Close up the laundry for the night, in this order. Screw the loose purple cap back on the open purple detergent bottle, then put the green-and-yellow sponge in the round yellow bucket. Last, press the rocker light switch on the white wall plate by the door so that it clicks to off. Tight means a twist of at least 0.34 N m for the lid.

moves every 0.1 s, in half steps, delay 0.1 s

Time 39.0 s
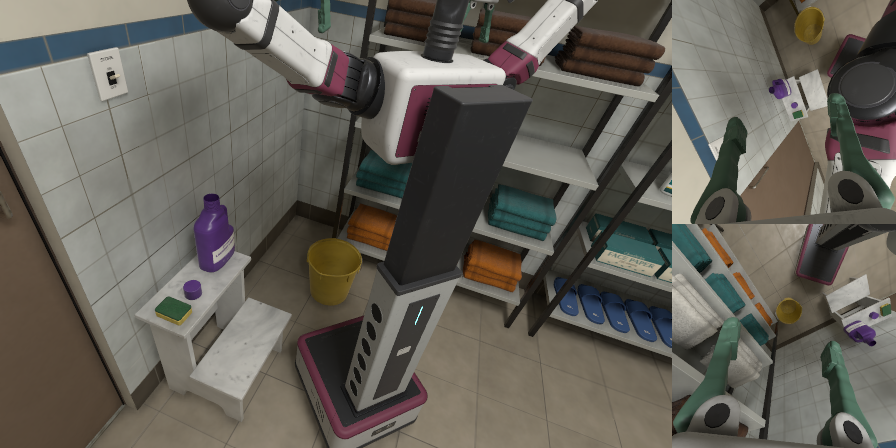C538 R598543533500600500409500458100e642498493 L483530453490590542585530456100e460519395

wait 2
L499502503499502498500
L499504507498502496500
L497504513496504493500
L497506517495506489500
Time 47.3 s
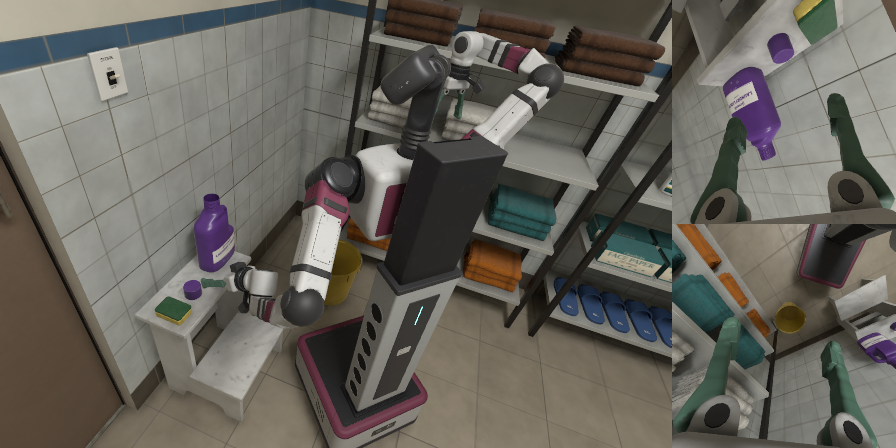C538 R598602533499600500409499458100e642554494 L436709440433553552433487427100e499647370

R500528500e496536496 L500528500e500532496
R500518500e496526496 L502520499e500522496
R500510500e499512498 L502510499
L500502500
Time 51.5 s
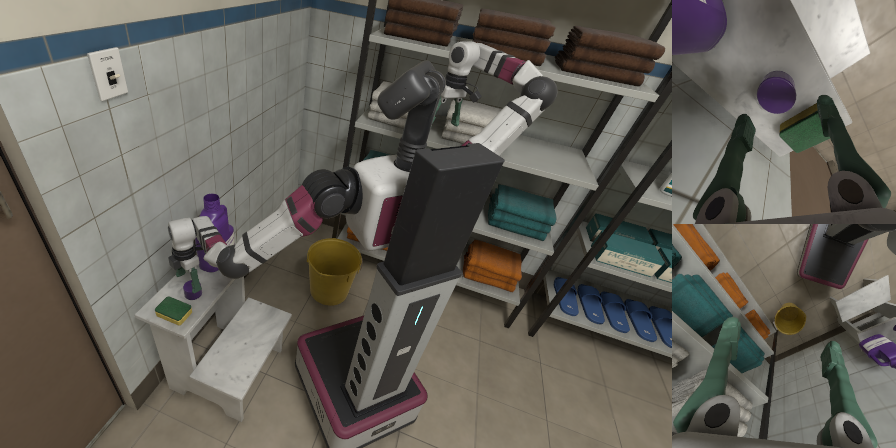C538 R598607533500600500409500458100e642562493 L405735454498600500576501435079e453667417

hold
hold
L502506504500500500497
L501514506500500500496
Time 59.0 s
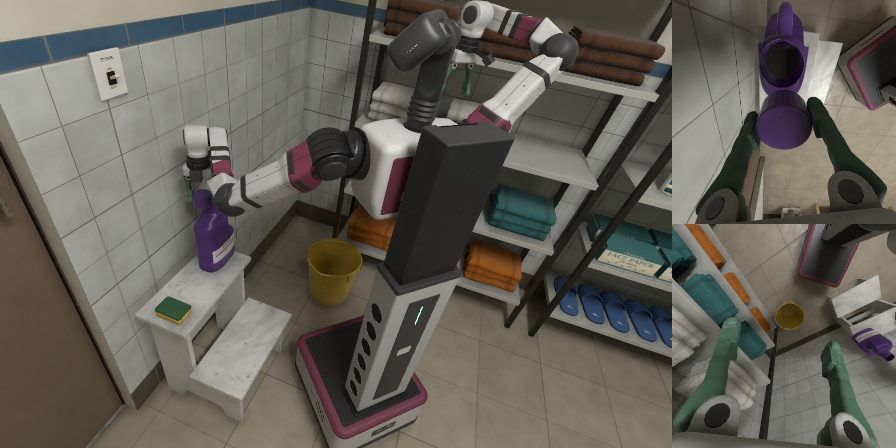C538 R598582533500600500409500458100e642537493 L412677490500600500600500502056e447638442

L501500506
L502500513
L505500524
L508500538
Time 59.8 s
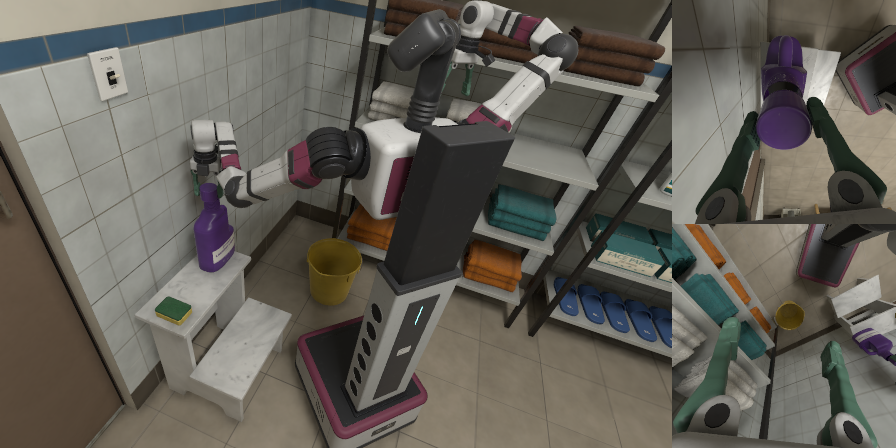C538 R598582533500600500409500458100e642537493 L414677500500600500600500502056e451639454

L503506510
L502508504
L500510500
L500512500
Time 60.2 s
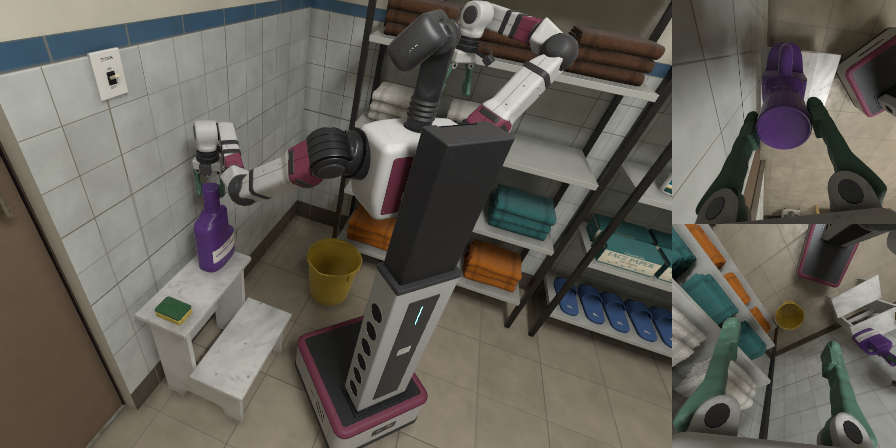C538 R598582533500600500409500458100e642537493 L415679503500600500600500502056e452640458

L500510500
L500508500
hold
hold
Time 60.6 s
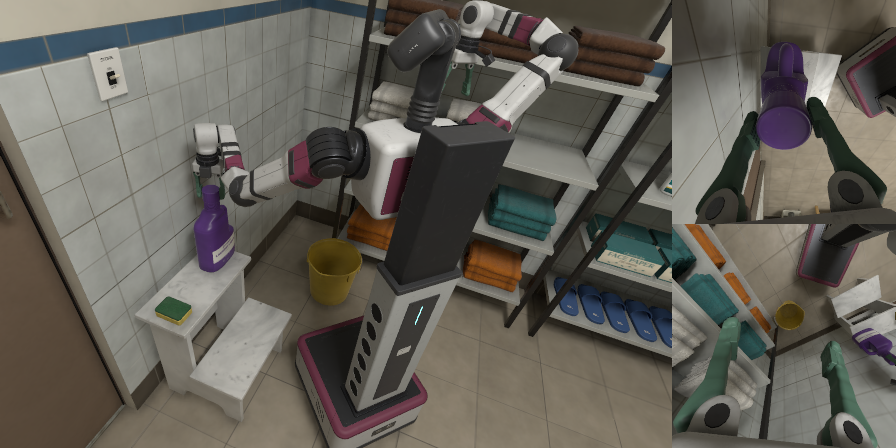C538 R598582533500600500409500458100e642537493 L415681503500600500600500502056e453640458

L500504500
L500510500
L500516500
L500518500
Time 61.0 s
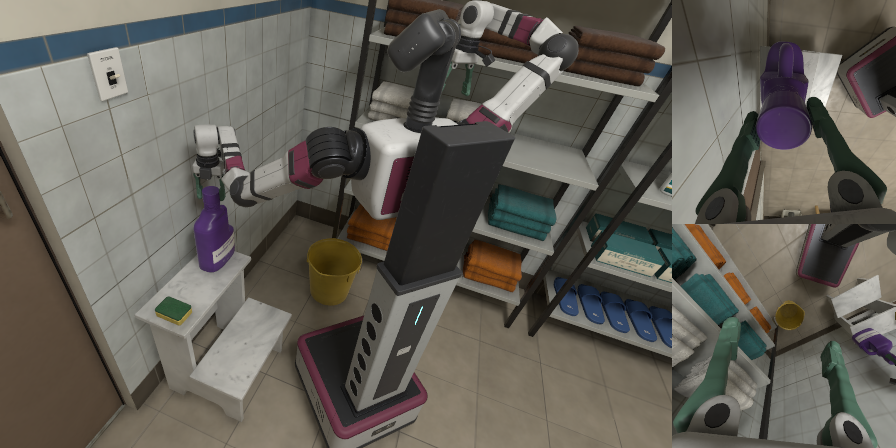C538 R598582533500600500409500458100e642537493 L415682503500600500600500502056e453641458

L500520500
L500520500
L500516500
L500512500501502502500
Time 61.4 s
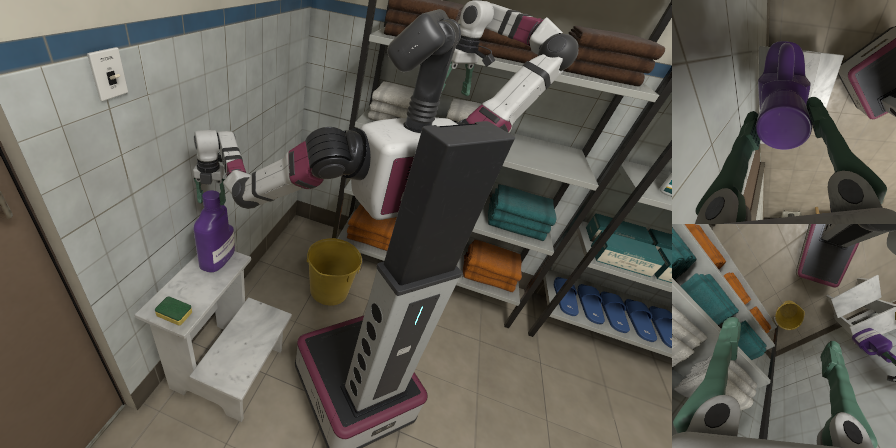C538 R598582533500600500409500458100e642537493 L415687503500600500600500502056e455642458

L501506502500520500500
L501502502500544500500
L501502502500572500500
L501502502500592500500
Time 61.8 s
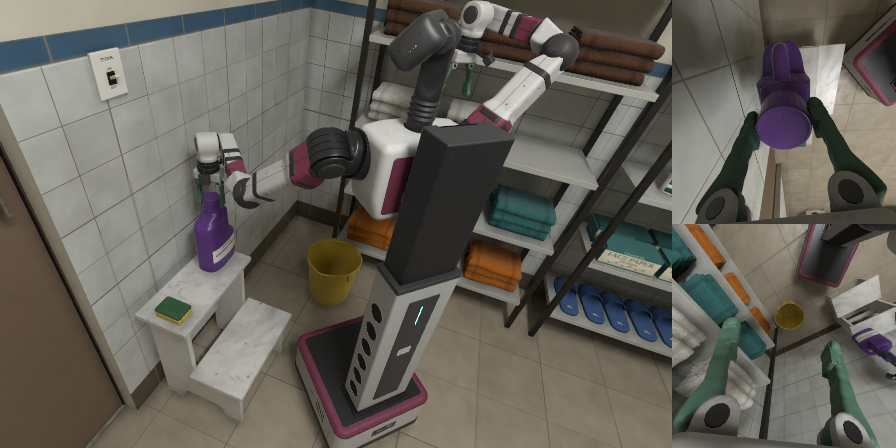C538 R598582533500600500409500458100e642537493 L415688503500600500598500478056e455642458

L501502502500600500500
L501502502500602500500
L501502502500602500500
L501504502500600500500
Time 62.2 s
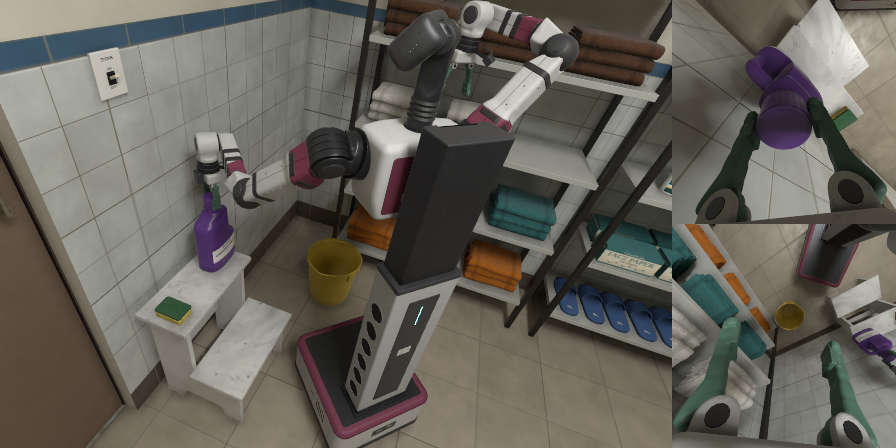C538 R598582533500600500409500458100e642537493 L415688503500600500555500417056e455642458

L501502502500602500500
L501502502500602500500
L501502502500602500500
L501502502501602502500
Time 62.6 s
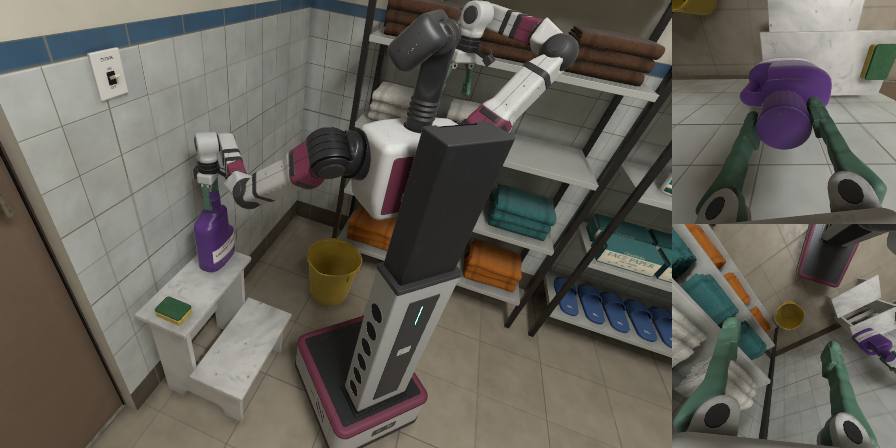C538 R598582533500600500409500458100e642537493 L415688503500600500481500402056e455642458

L503502501501602502500
L501502502500600500500
L501504502500600500500
L503504501500602500500
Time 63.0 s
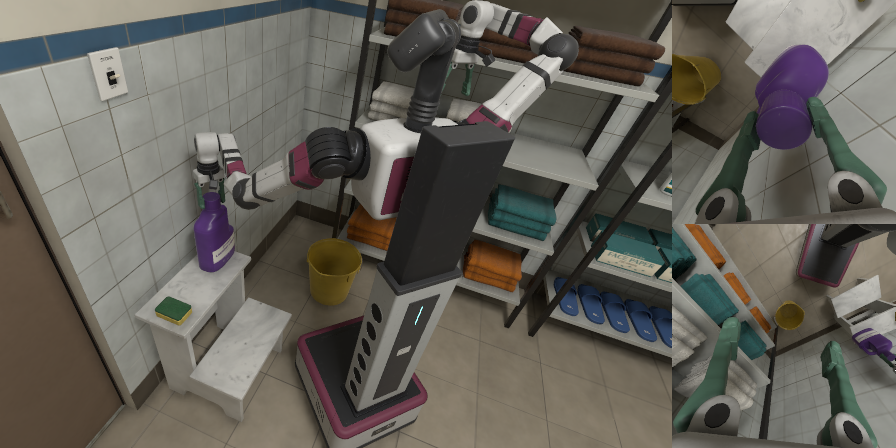C538 R598582533500600500409500458100e642537493 L415688503500600500417500444056e455642458

L503502501498602501500
L500502500498598501500
L500502500500578500500
L501502502500556500514
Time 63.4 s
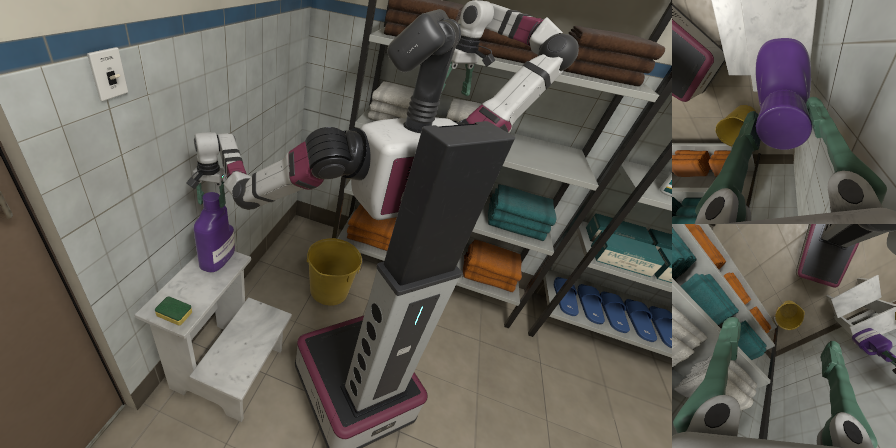C538 R598582533500600500409500458100e642537493 L415688503500600500401500515056e455642458

L503502501498530501500
hold
L501502502500502500500
hold
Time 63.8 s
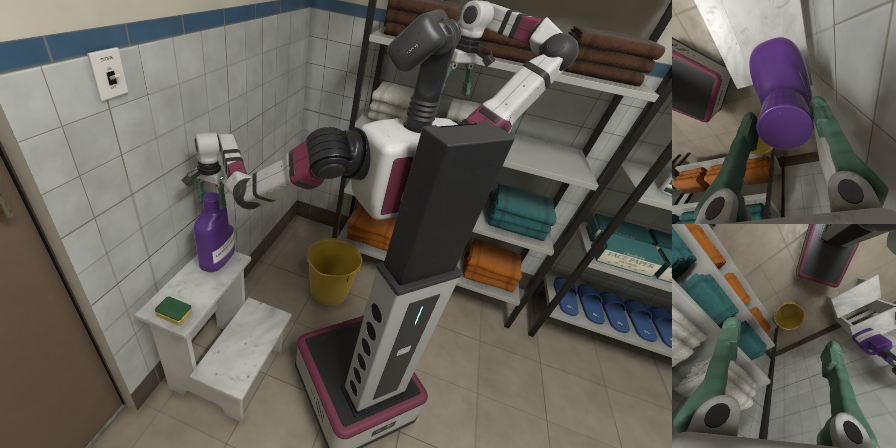C538 R598582533500600500409500458100e642537493 L415689503500600500406501534068e455643458

hold
L499498498501494502500
L499498498501472502500
L500498500500448500500
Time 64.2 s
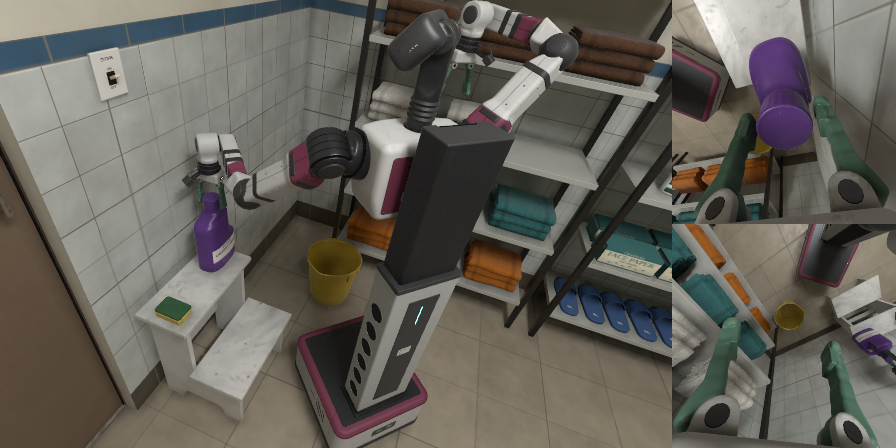C538 R598582533500600500409500458100e642537493 L415688503500600500405500530070e455643458

L500498500500430500500
L500498500500422500500
L500500500502426499500
L500498500502438499500
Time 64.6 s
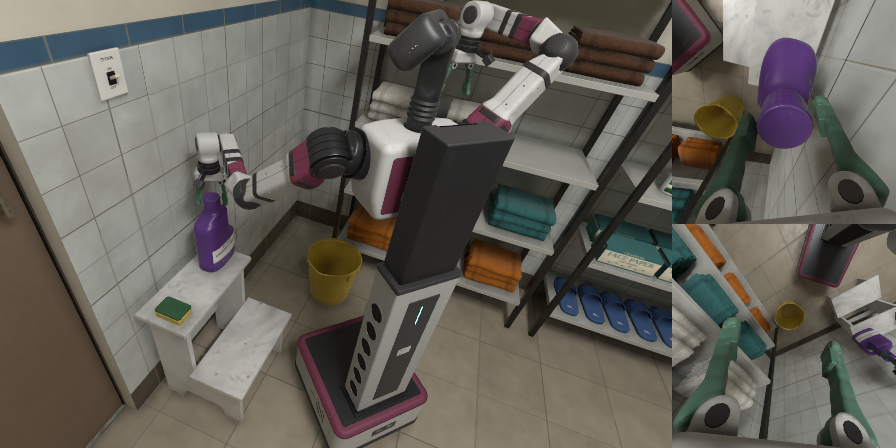C538 R598582533500600500409500458100e642537493 L415688503500600500403500477070e455643458

L500498500499464498500
L500500500499488498500
L500500500500498500500
L500500500501500502460
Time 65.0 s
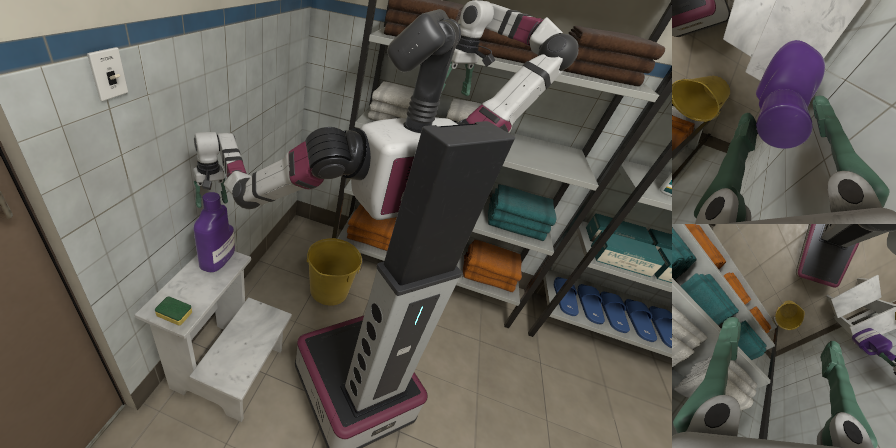C538 R598582533500600500409500458100e642537493 L415688503500600500411500455070e455642458

L500500500500500500460
L502500499500502500460
hold
L500500500500500500460
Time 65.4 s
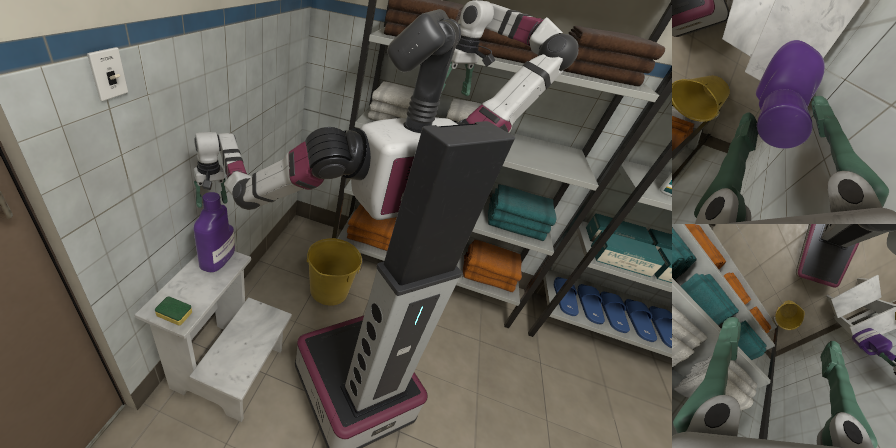C538 R598582533500600500409500458100e642537493 L415688503500600500411500455065e455643458

L500500500500500500460
L501500502500500500490
L501500502500500500490
L501500502500500500490
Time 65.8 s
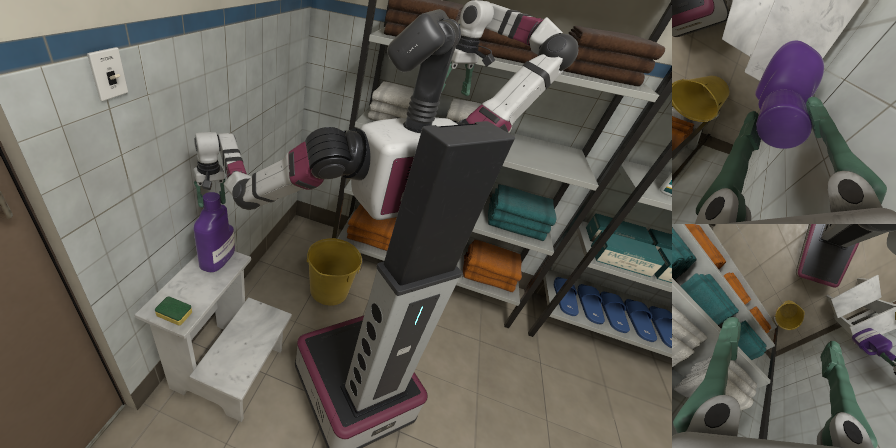C538 R598582533500600500409500458100e642537493 L415688503500600500411500455056e455643458

hold
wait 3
L500502500500518500500
L501502502500536500500
L501502502500542500500
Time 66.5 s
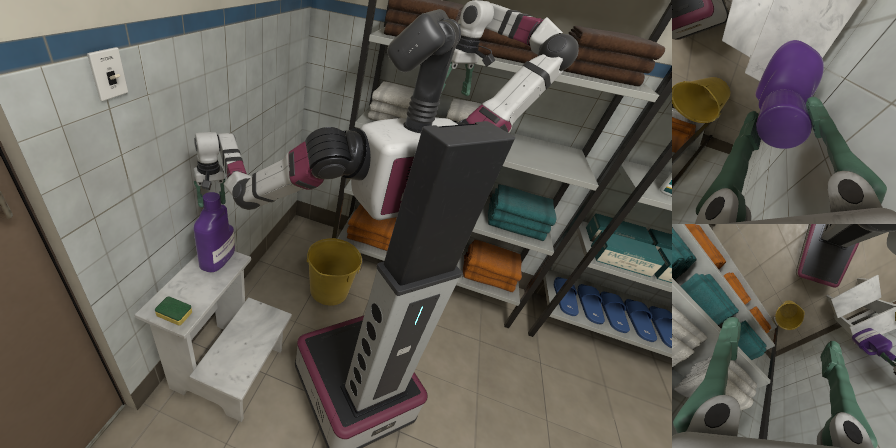C538 R598582533500600500409500458100e642537493 L415688503500600500408500460055e455642458

L501504502500544500500
L501508502500540500500
L501512502500536500500
L501516502500536500500
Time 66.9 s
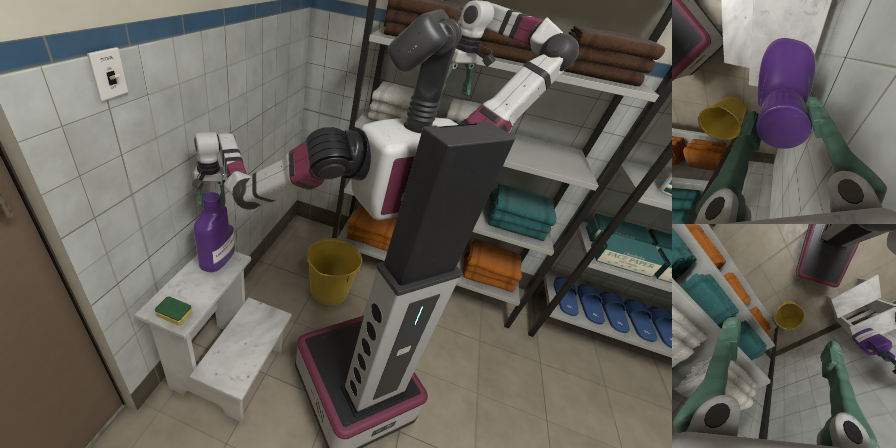C538 R598582533499600500409499458100e642537493 L415688503500600500400500491055e455642458

L501520502500536500500
L501524502500536500500
L501528502500536500500
L501530502500536500500
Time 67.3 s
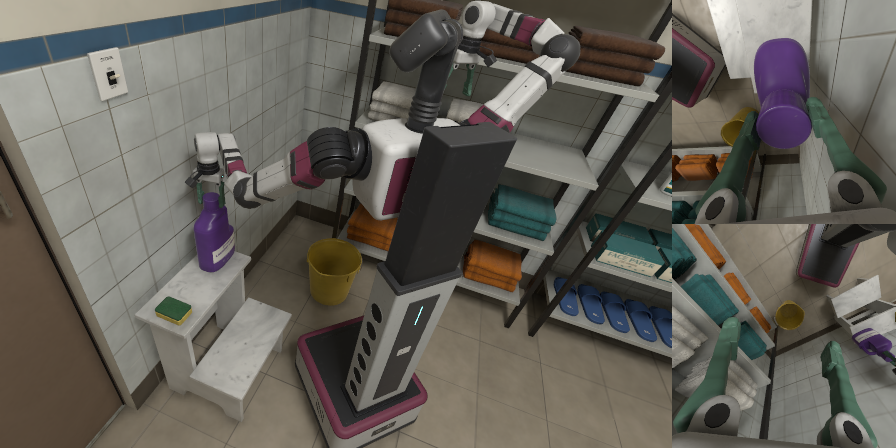C538 R598582532499600500409499458100e642537494 L415688503500600500402500518055e455642458

L501530502498536501500
L501530502498536501500
L501530502499536498500
L501530502499538498500
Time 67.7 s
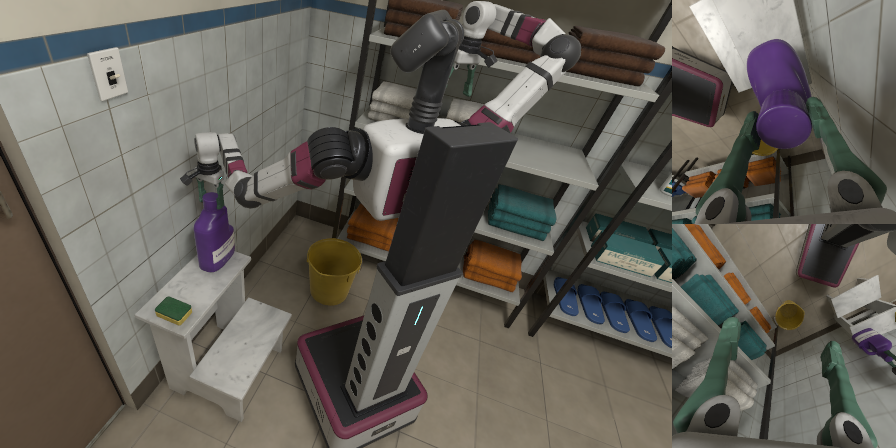C538 R599582532499600500409499458100e642537494 L415688503500600500410500544055e455642459

L501530502500538500500
L503530501499538498500
L502530499499540498500
L501530497497540499500
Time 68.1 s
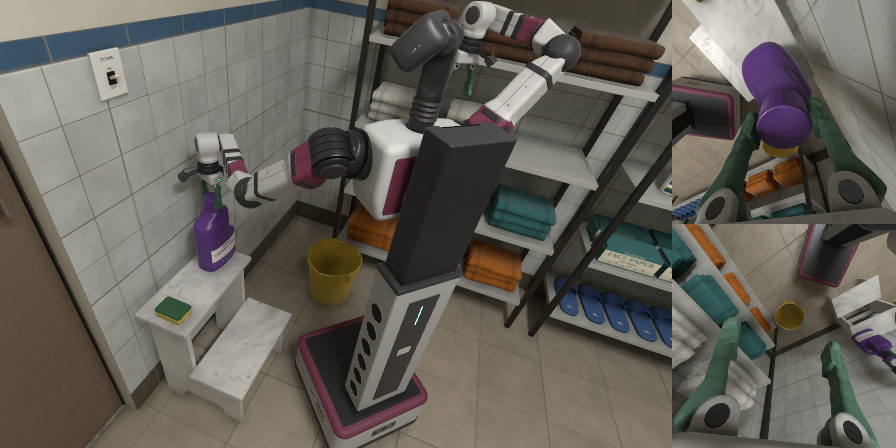C538 R599582532499600500409499458100e642537493 L415688504499600501425499566055e455642459

L500530496497536499500
L500530496499524498500
hold
hold
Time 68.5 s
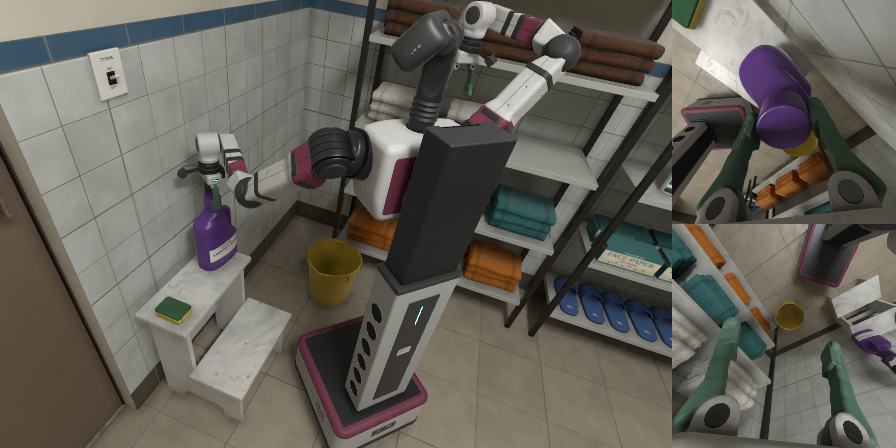C538 R599582532499600500409499458100e642537493 L415688504499600501441499581055e455642459

L498516496
L500504496497504499521
L497502495
hold
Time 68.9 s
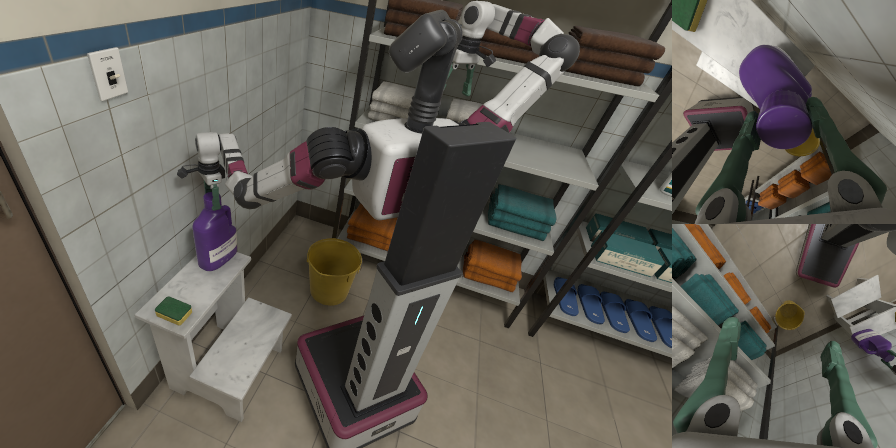C538 R598582533499600500409499458100e642537493 L415688504499600501442499582055e455643458

L500502496
hold
hold
hold
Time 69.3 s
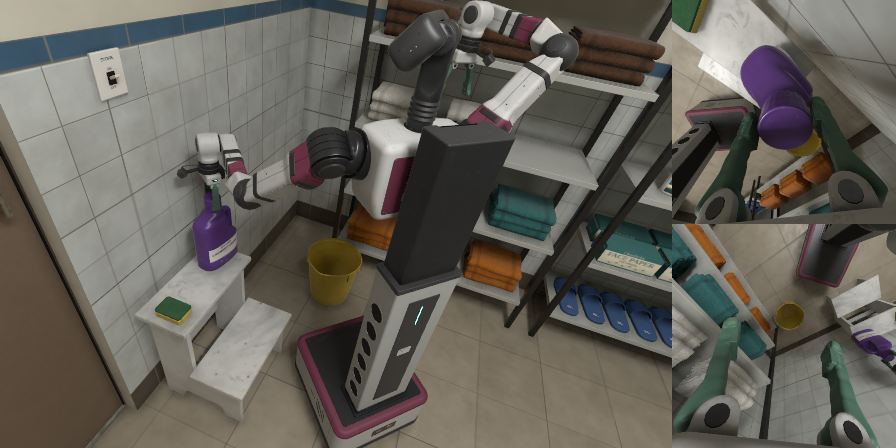C538 R598582533499600500409499458100e642537493 L415688503500600500443500582066e455643458

hold
hold
hold
L500500500
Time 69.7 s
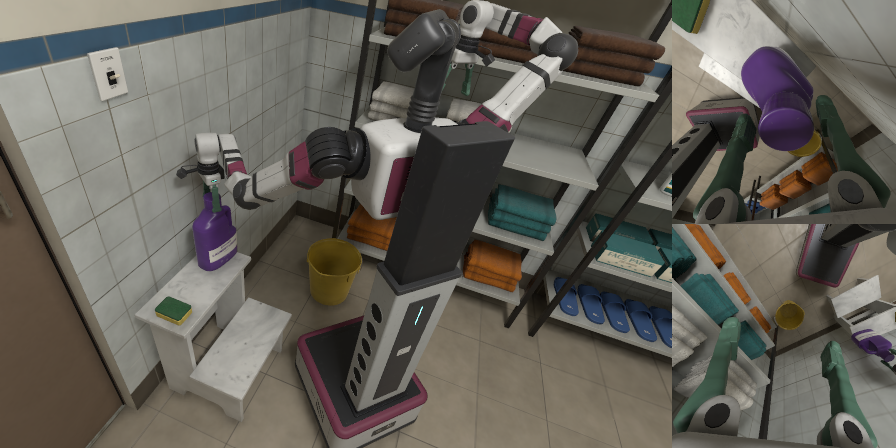C538 R597582533500600500410500457100e642537493 L415688503500600500443500582076e455643458

R500500500
hold
L500498500
L500490500
L499478498500500500504
L495468491502502504500
